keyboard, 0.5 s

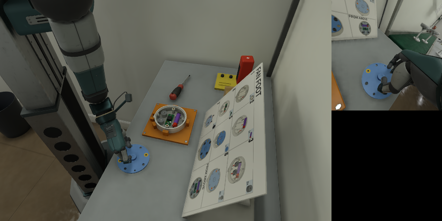R -153 598 388, 28 96 4, 15 0 -99, 18, tips 16 23 106, 17 69 107, 6 44 74. Base. Camera 632, -4 71 70, 100 5 0

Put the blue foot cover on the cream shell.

> a1 x1 index 0 1 1
